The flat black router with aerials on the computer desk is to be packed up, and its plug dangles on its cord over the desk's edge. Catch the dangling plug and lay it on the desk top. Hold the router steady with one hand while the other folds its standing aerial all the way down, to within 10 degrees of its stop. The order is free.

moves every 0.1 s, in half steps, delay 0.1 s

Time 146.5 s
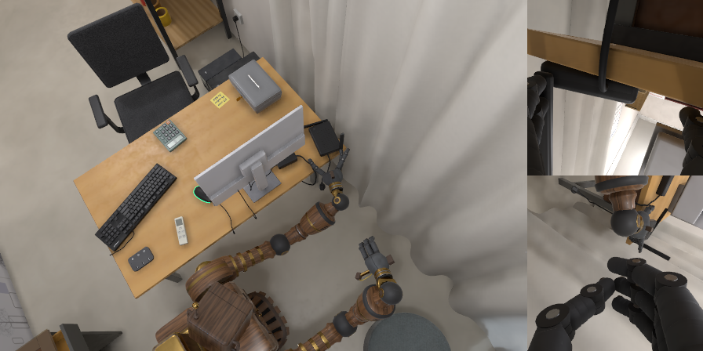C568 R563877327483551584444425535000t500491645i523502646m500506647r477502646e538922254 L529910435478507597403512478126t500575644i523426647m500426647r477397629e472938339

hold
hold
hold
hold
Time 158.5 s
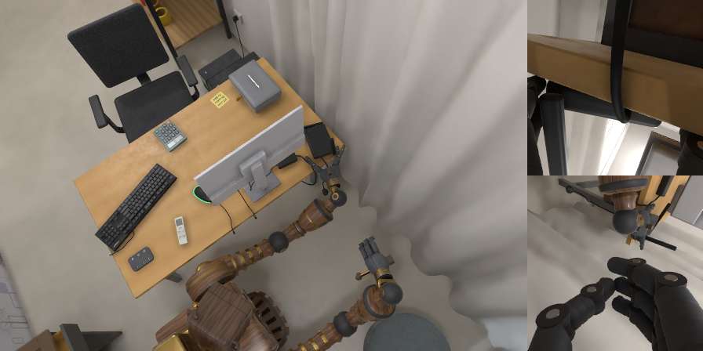C568 R563877327483551584444425534000t500491645i523502646m500506647r477502646e539922254 L525912440475506597404513475126t500576645i523426646m500427646r477397629e470937342

L499500498
hold
Li500501501
hold
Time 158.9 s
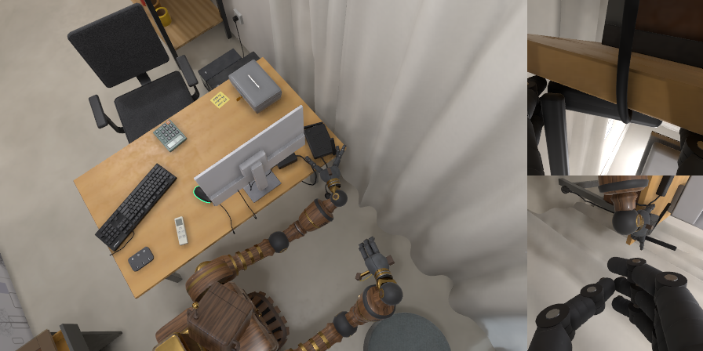C568 R563877326483551584444425535000t500491645i523502646m500506647r477502646e539922254 L525912440475505597404513474126t500576645i523427646m500427647r477397629e470937342

R498498501 L495498503m500503501
hold
R498498501 L496500500m500502501
hold
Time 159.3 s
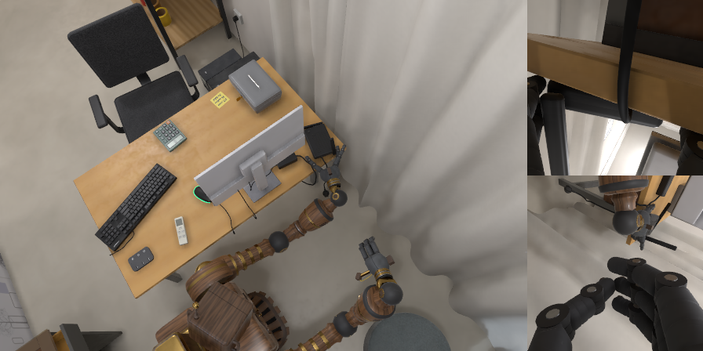C568 R563877326483551584444425534000t500491645i523502646m500506647r477502646e539922254 L525912440475506597404513475126t500576645i523426647m500426647r477397629e470938342

hold
hold
hold
hold
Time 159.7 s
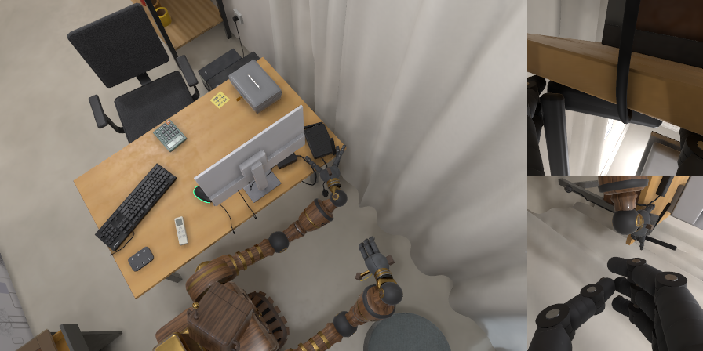C568 R563877327483551584444425534000t500491645i523502646m500506647r477502646e539922254 L525912440475506597404513475126t500576645i523426647m500426647r477397629e470938342

hold
hold
Lm500503501
hold
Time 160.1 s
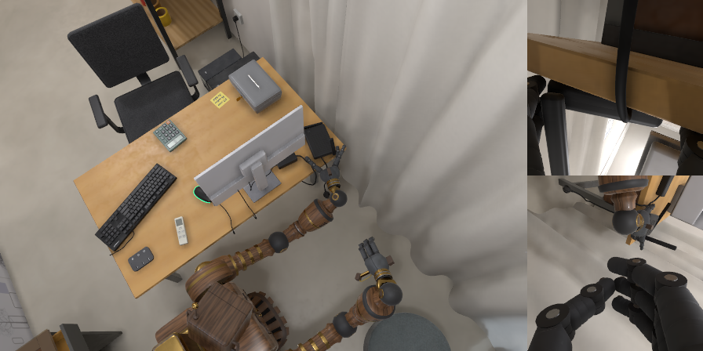C568 R562877326483551584444425535000t500491645i523502646m500506647r477502646e538922253 L525912440475506597404513475126t500576645i523426647m500426647r477397629e470938342

hold
Lm500503501
hold
hold
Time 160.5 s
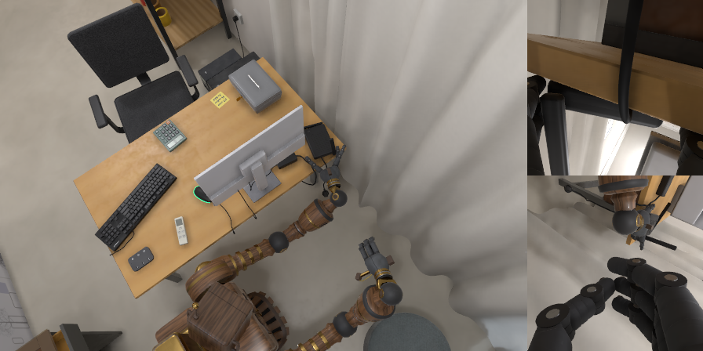C568 R563877326483551584444425534000t500491645i523502646m500506647r477502646e539922254 L525912440475506597404513475126t500576645i523426647m500426647r477397629e470938342

R500498500 Li500502500
Lm500502501
hold
hold
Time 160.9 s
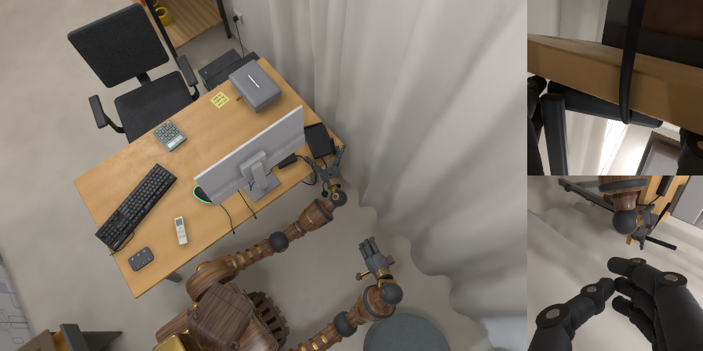C568 R563877326483551584444425534000t500491645i523502646m500506647r477502646e539922254 L525912440475506597404513475126t500576645i523427646m500426647r477397629e470938342

L501500502501498502500
L506500503499494503500
L508498502498490501500
L508498502500488500500i500500501
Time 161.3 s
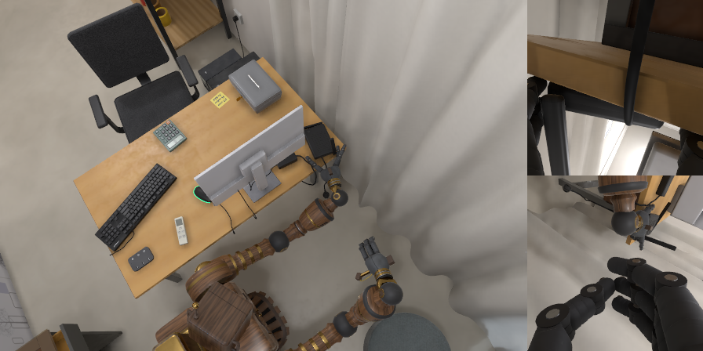C568 R563877326483551584444425534000t500491645i523502646m500506647r477502646e539922254 L526912441472505596405512472126t500576645i523427646m500426647r477397629e472932343

L507500500500488500500i500499500
L503500498500492500500
L499502498m500499500
L500506500
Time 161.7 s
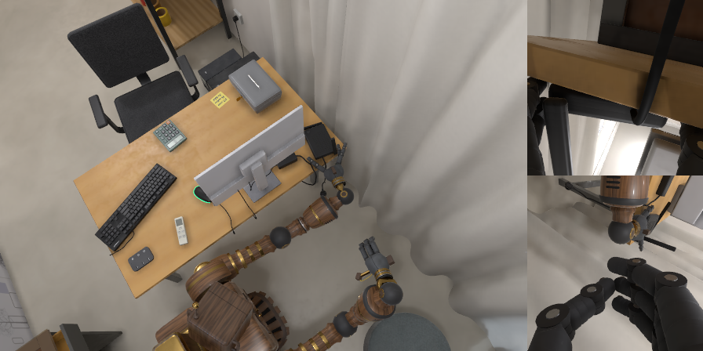C568 R563877326483551584444425534000t500491645i523502646m500506647r477502646e539922254 L527912440465505594407513465126t500576645i523426647m500428647r477397629e474922344

L501508502m500499499
L500506500
L498504501
L500506500t500500499
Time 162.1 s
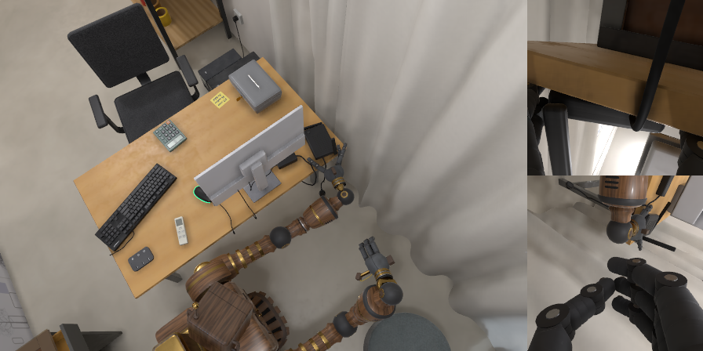C568 R563877326483551584444425534000t500491645i523502646m500506647r477502646e539922254 L527914441465505594407513465126t500576645i523426646m500427647r477397629e474922344

L500504500
hold
hold
hold
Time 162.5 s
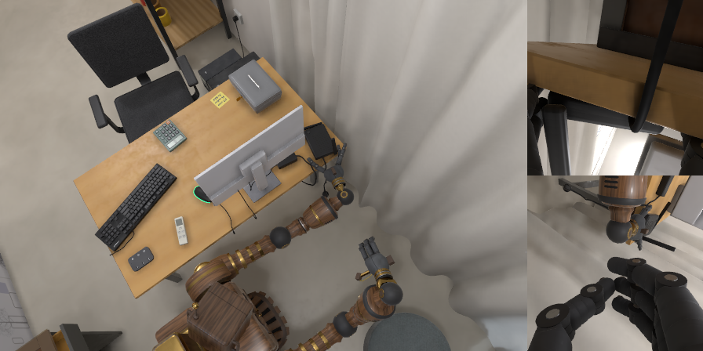C568 R563877326483551584444425534000t500491645i523502646m500506647r477502646e539922254 L527914441465505594407513465126t500575645i523426646m500426646r477397629e474922344

Lt500492500i500509500m500509500
Lt500488500i500513500m500513500
Lt500488500i500513500m500512500
Lt500491499i500513500m500496500
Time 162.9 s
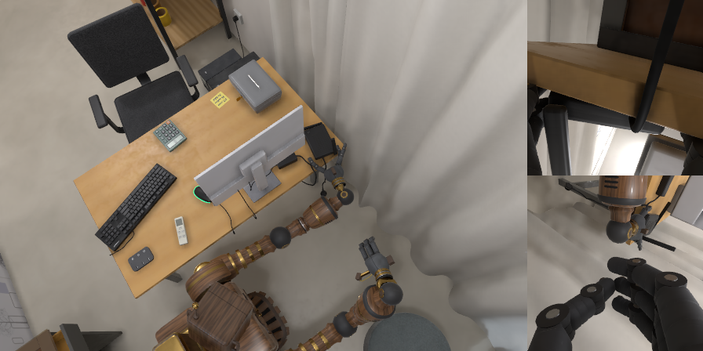C568 R563877326483551584444425534000t500491645i523502646m500506647r477502646e539922254 L527914441466505594407513465115t500567645i523433646m500434646r477397629e474922344

Lt500493500i500507501
Lt500494500i500507501
Lt500497502i500509502m500511502r500501501
Lt500479503i500525502m500528503r500505504
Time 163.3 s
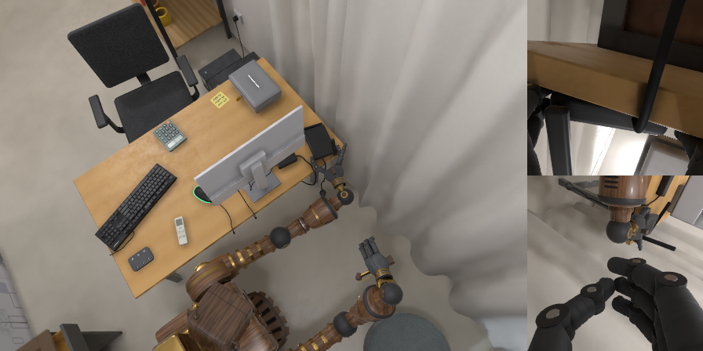C568 R563877326483551584444425534000t500491645i523502646m500506647r477502646e539922254 L527914441465505594407514465113t500560645i523437646m500429646r477397629e474922344

Lt500460499i500540500m500541501r500506505
Lt500453495i500543498m500540500r500506505
R498500501 Lt500451493i500543497m500540499r500506505
Lr500506505
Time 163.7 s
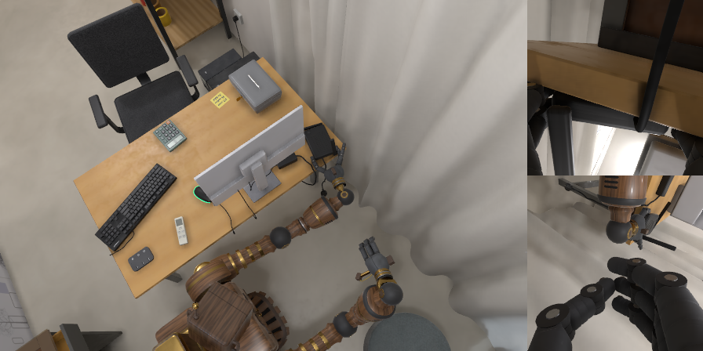C568 R563877326483551584444425534000t500491645i523502646m500506647r477502646e539922254 L527914440466505594407514465104t500559646i523440646m500437647r477403634e474922344

Lr500507505
Lm500541499r500507505
hold
Lt500453494i500544497r500504502
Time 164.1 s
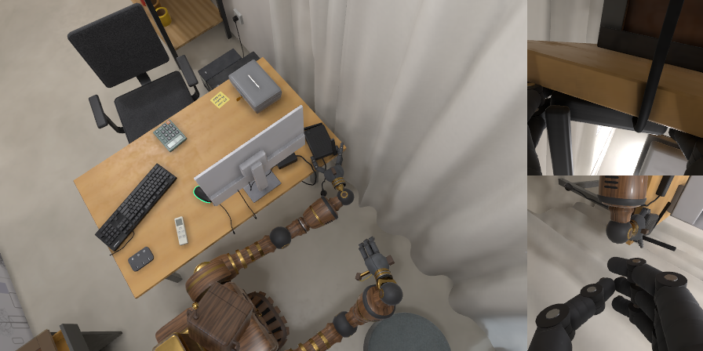C568 R562877326483551584444425534000t500491645i523502646m500506647r477502646e539922254 L527914440465505594407514465104t500558646i523439646m500436647r477411640e474922344

hold
L500496500
R501498502 L501486497498502504500m500542499r500504502
L504474491499504505500r500505503
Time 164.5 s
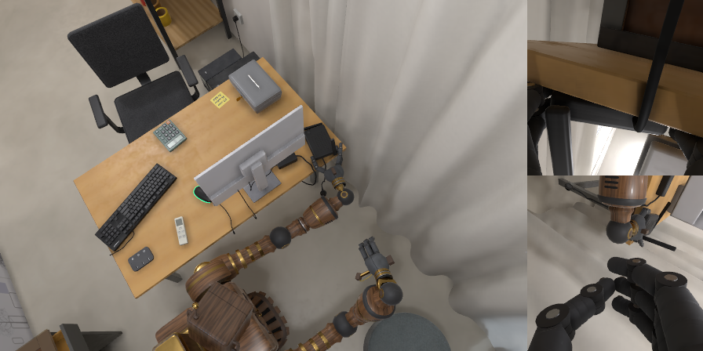C568 R563877326483551584444425534000t500491645i523502646m500506647r477502646e539922254 L527913440465506594407513465104t500558646i523439646m500436647r477414641e474922343

R497496499 L509464483502506503500
R496496498500498500500 L516460472501510502500
R497498499 L526462464501516502500
R499498498 L529464458502520503500
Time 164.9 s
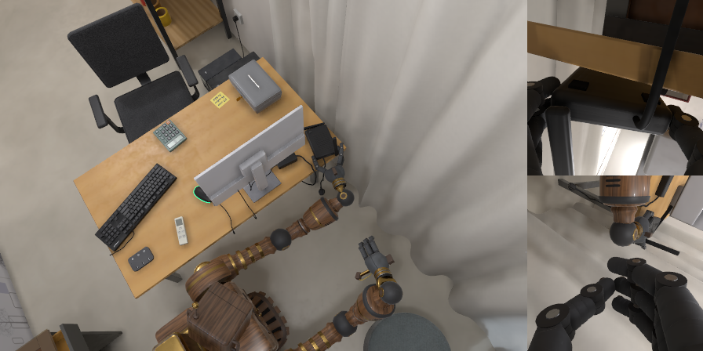C568 R562876327482551584444425534000t500491645i523502646m500506647r477502646e539921254 L530907436471506596405511471104t500558646i523439646m500436647r477419644e474927340

R498496497503498501500 L522468455501524506500
L513472455501526506500
R497498499 L505480460501528506500
R496498500500498500500 L500490465501532506500
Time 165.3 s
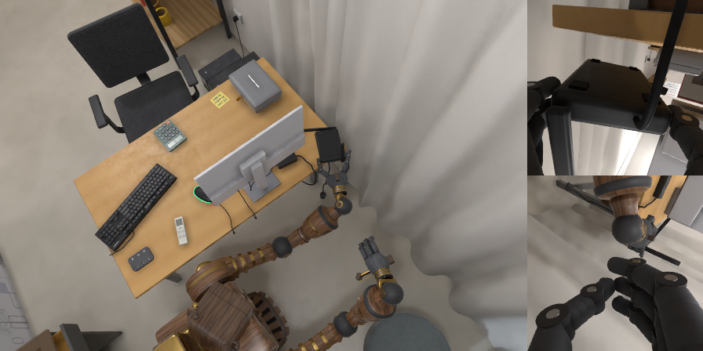C568 R562876327481550584444424533000t500491645i523502646m500506647r477502646e539921254 L535901427490506599401507490104t500558646i523440646m500437647r477419644e474940333

R496496500500496500500 L496498470500534507500
R496496500503496501500 L496502473501534506500
R496498500 L496506473501534506500
R496498500500498500500 L498508469501536506500
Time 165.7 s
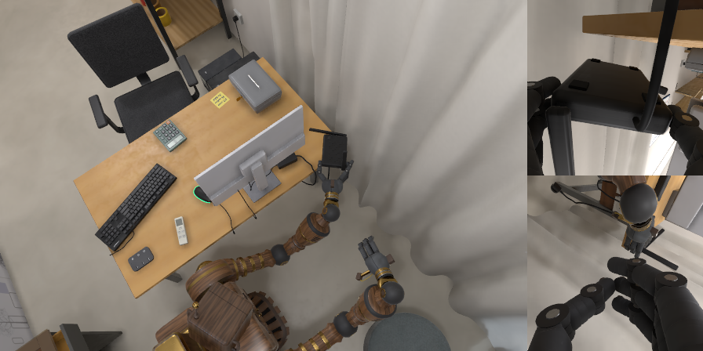C568 R561876327479549584443424531000t500491645i523502646m500506647r477502646e539921253 L535901420517507598401502517104t500558646i523440646m500437647r477419644e469954328

R496496500500498500500 L499506463502536503500
R496496500501498502500 L501504458502534503500
R497498499503498501500 L501502451503534505500
R497496499502496499500 L502500443503536505500
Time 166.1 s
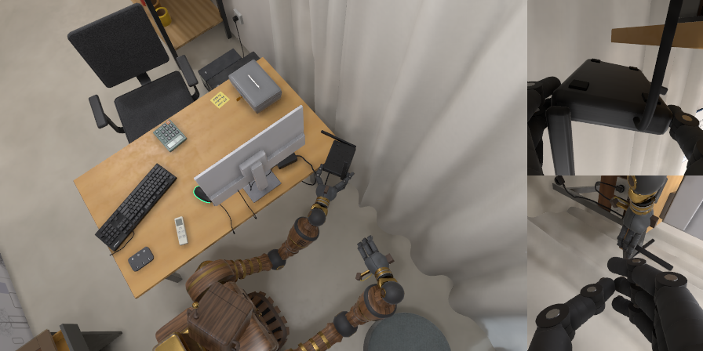C568 R561875327477549584443423529000t500491645i523502646m500506647r477502646e539921254 L536903411543507590410498543104t500558646i523440646m500437647r477419644e464963324

R495496499 L502500441501536506500
R493496500501498502500 L503500438500536507500
R496496500501498502500 L504502435500536507500
R496496500 L505502432500536507500
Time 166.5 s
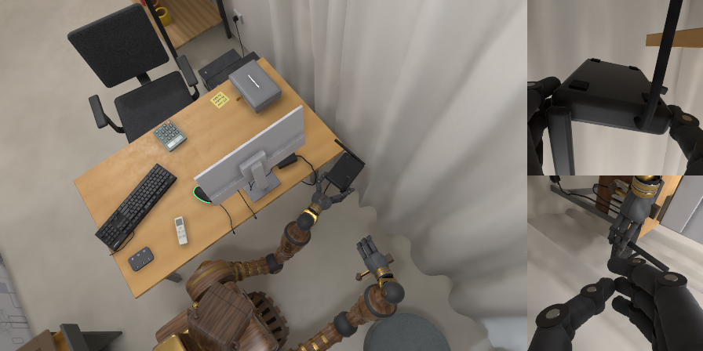C568 R560875327475548584443423528000t500491645i523502646m500506647r477502646e539921254 L537904397566510575426493566104t500558646i523440646m500437647r477419644e461968321

R493494500502498499500 L506502434499534505500
R493496500503496501500 L506502439499532505500
R496496500 L507504445499532505500
R496496500500498500500 L506504450499528505500
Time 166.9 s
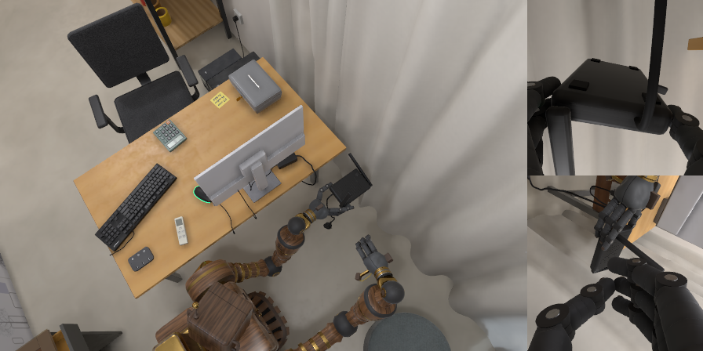C568 R559874327473547584443422526000t500491645i523502646m500506647r477502646e539921254 L539905382582514555446490583104t500558646i523440646m500437647r477419644e459970319

R495494499500498500500 L503502457500526504500
R495496499 L503502461499522503500
R495496496 L500500465499520503500
R497498499500498500500 L502502471499516503500
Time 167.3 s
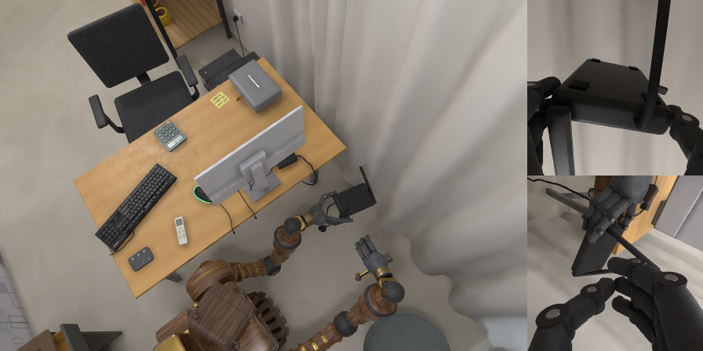C568 R558873327473547584442422525000t500491645i523502646m500506647r477502646e538920254 L540906372590517539462489592104t500558646i523440646m500437647r477419644e458971320

R498498504 L500502479501514502500
L499500482500510500500
L497498488500508500500
L500498493
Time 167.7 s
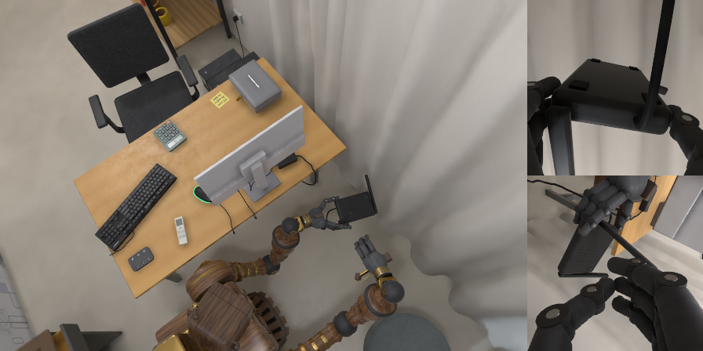C568 R557873328472547583442422525000t500491645i523502646m500506647r477502646e538920254 L540907367593519530472489595104t500558646i523440646m500437647r477419644e457971322

hold
L500498496
R499498498 L498496497501500497500
hold
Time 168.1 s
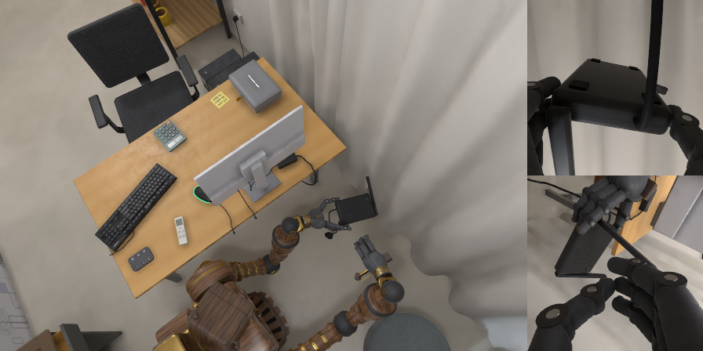C568 R557873327472547584442422525000t500491645i523502646m500506647r477502646e539920254 L540907367594519529473489596104t500558646i523440646m500437647r477419644e457972321

hold
hold
hold
hold
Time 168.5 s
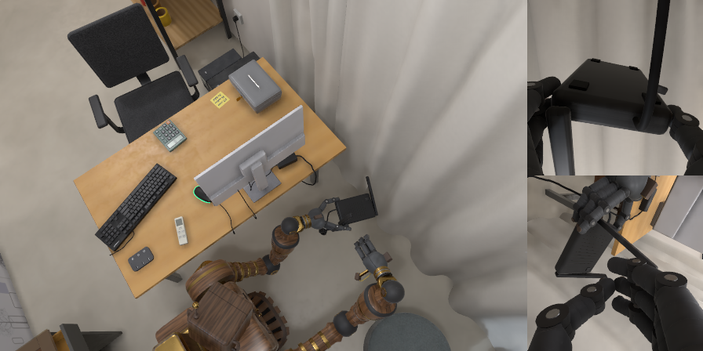C568 R557873327472547584442422525000t500491645i523502646m500506647r477502646e539920254 L540907367594519529473489596104t500558646i523440646m500437647r477419644e457972321

R496496498
hold
hold
hold
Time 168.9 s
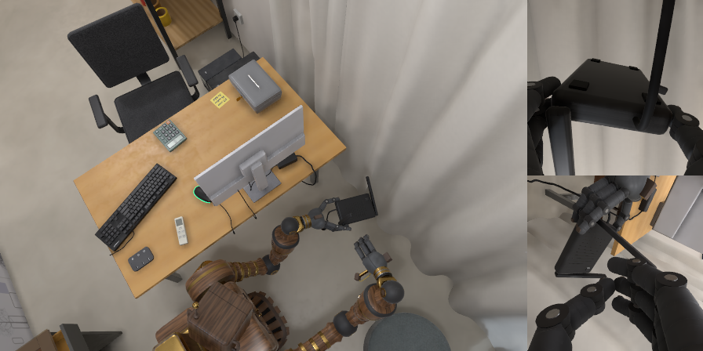C568 R557873327472547584442422525000t500491645i523502646m500506647r477502646e539920254 L540907367594519529473489596104t500558646i523440646m500437647r477419644e457972321

hold
hold
hold
R499500503
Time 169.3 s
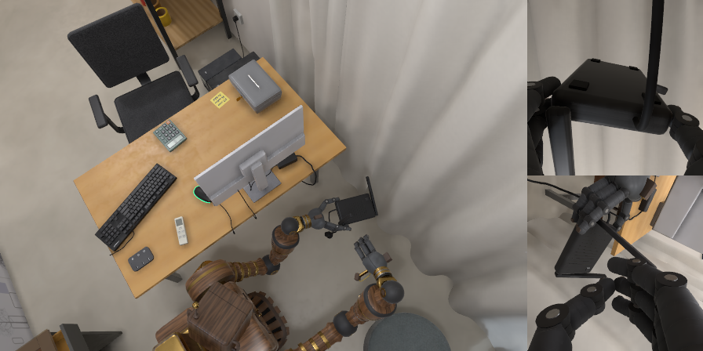C568 R557873327472547584442422525000t500491645i523502646m500506647r477502646e539920254 L540907367594519529473489596104t500558646i523440646m500437647r477419644e457972321

R497502518501496502500
R493502536500494504500
R492502553500494504500
R488500567500494504500
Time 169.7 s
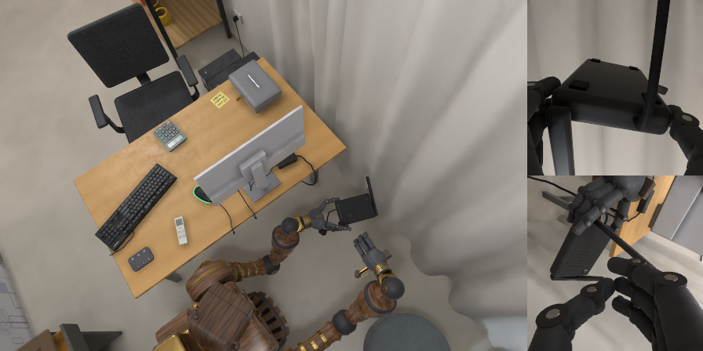C568 R556874333468547583443421523000t500491645i523502646m500506647r477502646e536917258 L540907367594519529473489596104t500558646i523440646m500437647r477419644e457972321

R486492571
R485482569500498500500
R482482568 Lt500453494m500543499
R480486569
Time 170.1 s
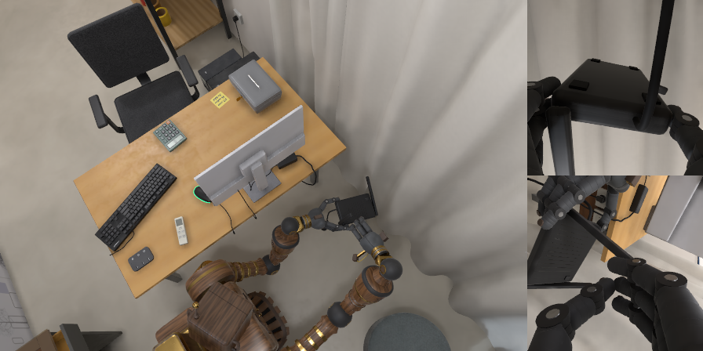C568 R553872349464546581444420521000t500491645i523502646m500506647r477502646e531908265 L540907367594519529473489596104t500558646i523440646m500437647r477419644e457972321

R479494570
R477502569t500503499
R476510567
R476518567
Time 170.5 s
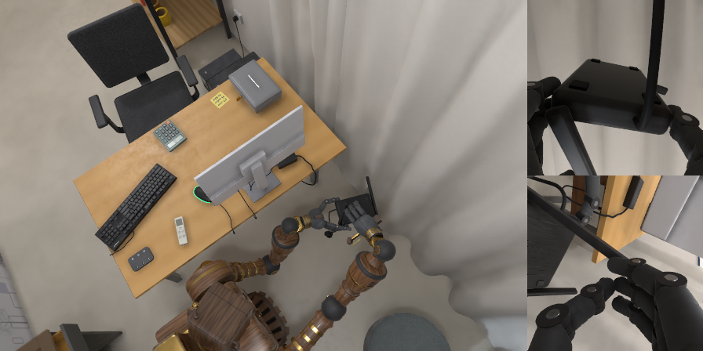C568 R549872364464546581444420521000t500491645i523502646m500506647r477502646e525900270 L540907367594519529473489596104t500558646i523440646m500437647r477419644e457972321

R474526563
R474532559
R477540555 L500498500502500499500
R478542550
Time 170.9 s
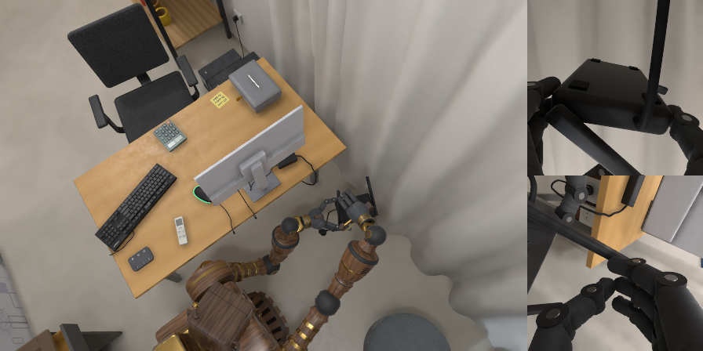C568 R543878378465546581444420521000t500491645i523502646m500506647r477502646e519898274 L540907367594519529473489596104t500558646i523440646m500437647r477419644e457972321

R480540537
R485534525
R489524518 L499496498
R493514511
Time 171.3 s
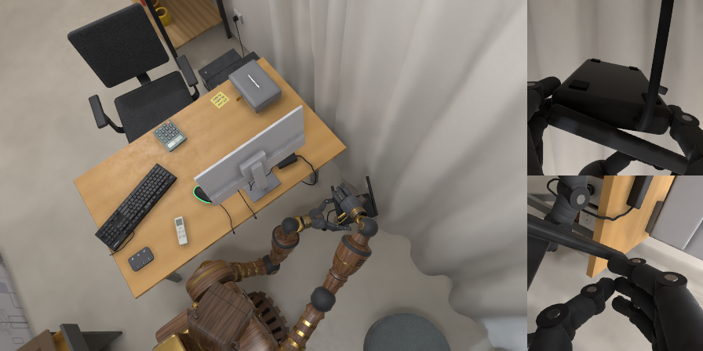C568 R539887386465546581444420521000t500491645i523502646m500506647r477502646e516901277 L540907367594519529473488596104t500558646i523440646m500437647r477419644e457972321

R494506506
hold
hold
hold
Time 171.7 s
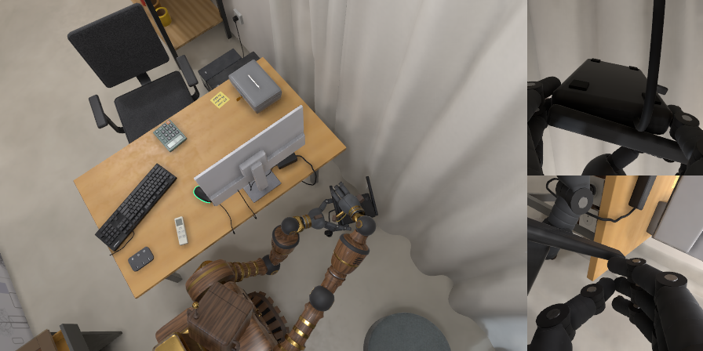C568 R539889388465546582444420521000t500491645i523502646m500506647r477502646e516901277 L540907367594519529473488596104t500558646i523440646m500437647r477419644e457972321

hold
hold
R508478486
R518462471501500502500
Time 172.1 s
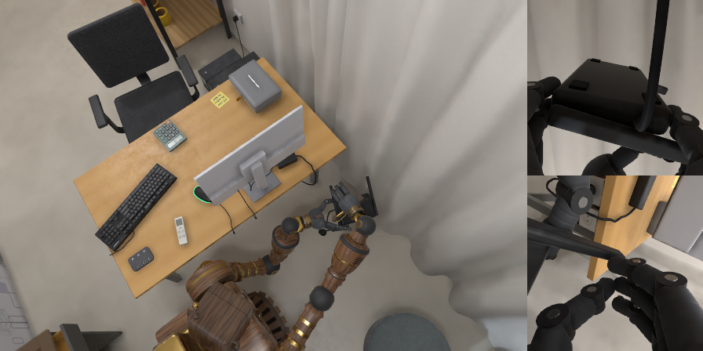C568 R539888387465546581444420521000t500491645i523502646m500506647r477502646e516900277 L540907367594519529473488596104t500558646i523440646m500437647r477419644e457972321

R529466446503494510500 L498496501502498499500
R538482427504488519500 L498496508501494497500
R547500417507486524500 L500496512501490497500
R545510414508486525500 L497496515501486497500
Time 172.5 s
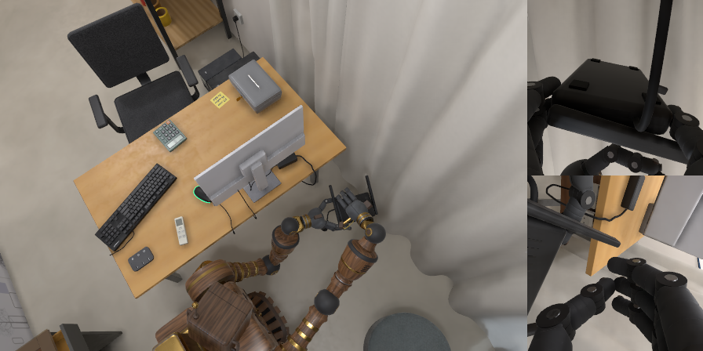C568 R546882375457540581451415516000t500491645i523502646m500506647r477502646e525904271 L540907368593518532470488595104t500558646i523440646m500437647r477419644e458972320

R544514412506484526500 L496496521501484497500
R544514412507482528500 L495494526501482495500
R545512414509482527500 L494494534501478495500
R546512413508484525500 L494494538501476495500
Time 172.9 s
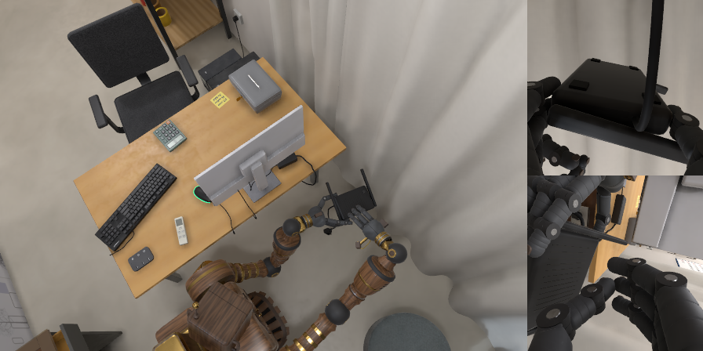C568 R556885355441526577468406507000t500491645i523502646m500506647r477502646e534913261 L539906374589516544458489590104t500558646i523440646m500437647r477419644e459972318

R544514412508484525500 L494492545500474493500
R541514416508484525500 L492494553500470493500
R535512429505486520500 L490494562502466492500
R527508443505490516500 L491494568502464492500t500454494m500544499
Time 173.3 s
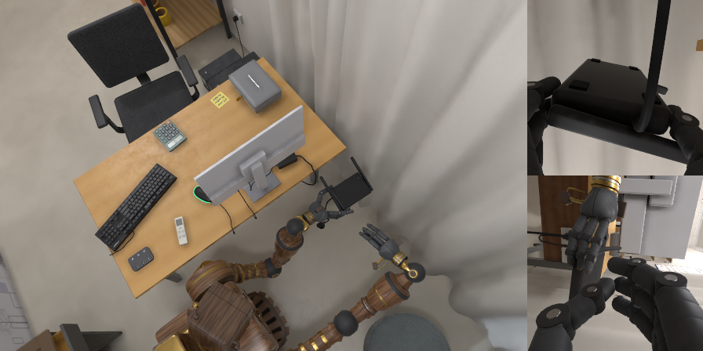C568 R565888337430509570486401498000t500491645i523502646m500506647r477502646e541916252 L538905386578512562439491579104t500558646i523440646m500437647r477419644e459971318

R520504458503494512500 L490494571502464492500
R513504471501494506500 L493494571503464489500
R505500485501496502500 L493494571504464491500
R500498496 L494494569502464492500
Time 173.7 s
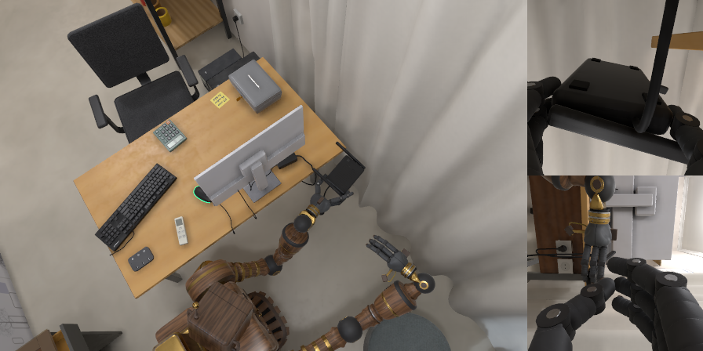C568 R569889328426503567493400496000t500491645i523502646m500506647r477502646e543916248 L536905402559507581419495559104t500559646i523440646m500437647r477419644e461968322

L495494563500462493500
L497496558500462493500
L497494550501462495500
L497494546501464495500
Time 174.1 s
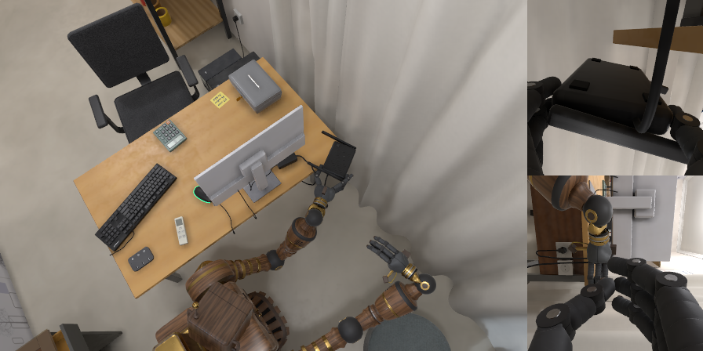C568 R569889328426502567493400496000t500491645i523502646m500506647r477502646e543916248 L535904416534505594406500534104t500559646i523440646m500437647r477419644e465960327

L499492538500464493500
L499492531501462495500
L499492522503464494500
L498492517502466492500
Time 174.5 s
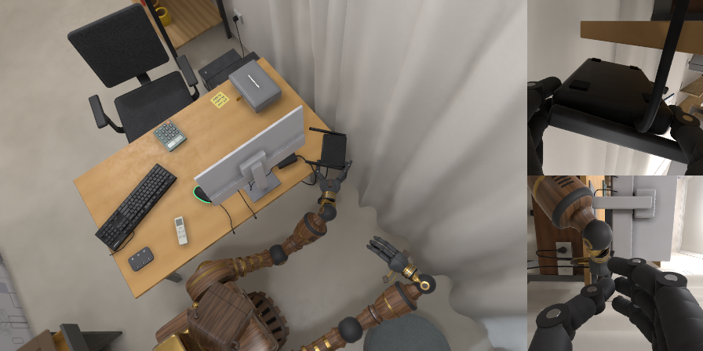C568 R569889328426503567493400496000t500491645i523502646m500506647r477502646e543916248 L534903424506504600400504506104t500559646i523440646m500437647r477419644e470949331

L499494514502466492500
L499496514503470494500
L497504518503474494500
Rm500497498 L491512521500476493500
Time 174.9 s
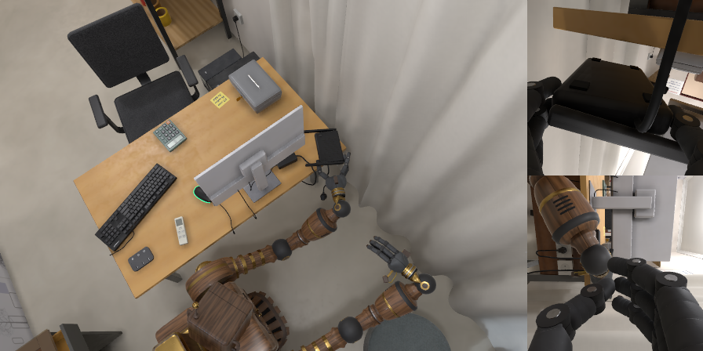C568 R569889328426502567493400496000t500491645i523502646m500506647r477502646e543916248 L534903428482502598402510482104t500559646i523440646m500437647r477419644e475935335

L487516521499480494500
Rt500502499m500497499 L484518523499482494500
Rm500497499 L481522523498486497500
L483522519499492498500
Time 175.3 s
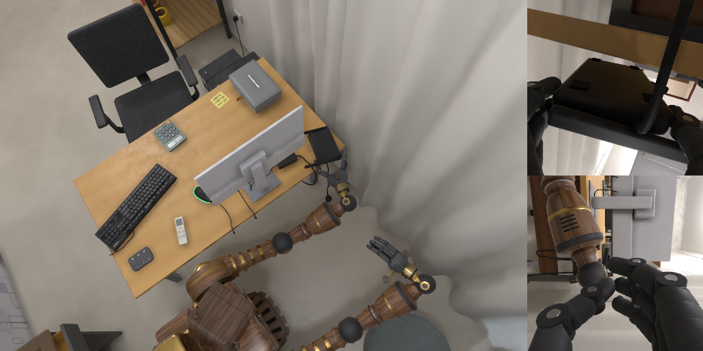C568 R569889328426502567493400496000t500491645i523502646m500506647r477502646e543916248 L530908433466504594407514466104t500559646i523440646m500437647r477419644e475923340

L491522512
L495516507
L498512504500500500500
L498506501
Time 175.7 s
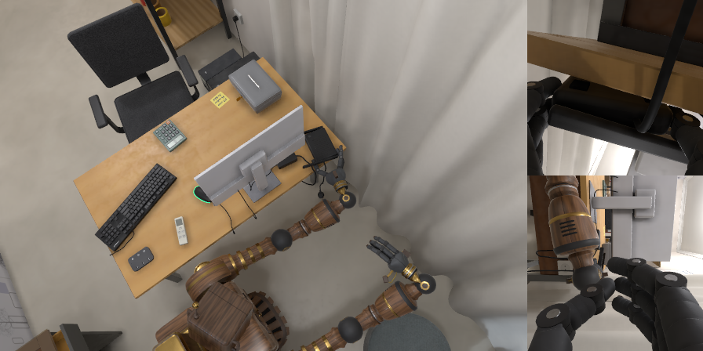C568 R569889328426503567493400496000t500491645i523502646m500506647r477502646e543916248 L528913436464505593408514464104t500559646i523440646m500437647r477419644e475924341

hold
Rt500503499m500496499 L500500500
hold
hold
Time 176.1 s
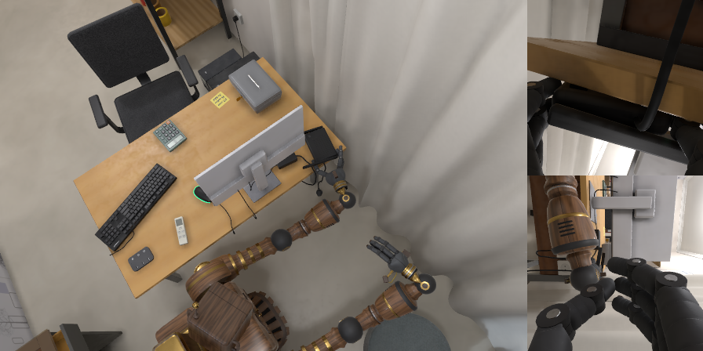C568 R569889328426503567493400496000t500491645i523502646m500506647r477502646e543916248 L528913436464505593408514464104t500559646i523440646m500437647r477419644e475923341

hold
Lt500458496i500537499m500537500
Lt500463498i500532500m500531502
Lt500475502i500523503m500521503r500502500
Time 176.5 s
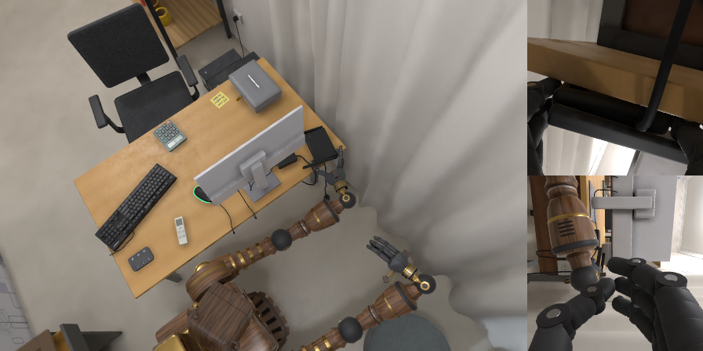C568 R569889328426503567493400496000t500492645i523502646m500506648r477502646e543916248 L528913436464505593408514464104t500559646i523440646m500437647r477419644e475923341

Rm500497498 Lt500498504i500507504m500504503r500505502
Lt500511501i500491502m500496501r500506502
Lt500515499m500490499
Rt500502499m500497499 Li500492499r500503501
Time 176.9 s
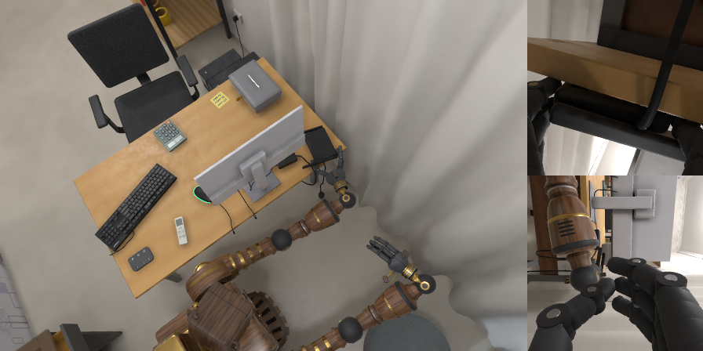C568 R569889328426502567493400496000t500492645i523502646m500506647r477502646e543916248 L528913436464505593408514464113t500565647i523437649m500435649r477424646e475923341

Li500492498m500493498
hold
Lt500502499
L500500496
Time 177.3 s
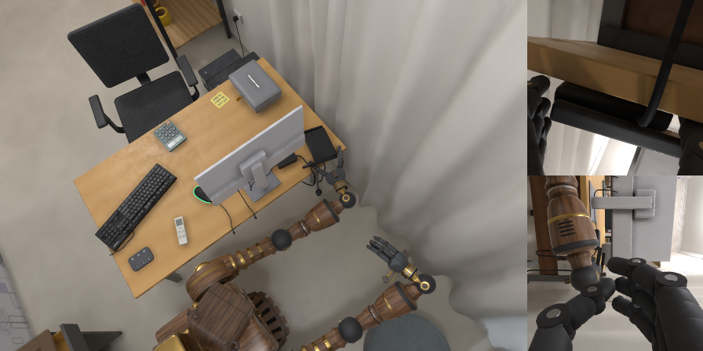C568 R569889328426502567493400496000t500492645i523502646m500506647r477502646e543916248 L528913436464505593408514464126t500575646i523427647m500427647r477426646e475923341

Rt500503499m500496499 L504500486
L508500474t500502499
L514498460
L520498447
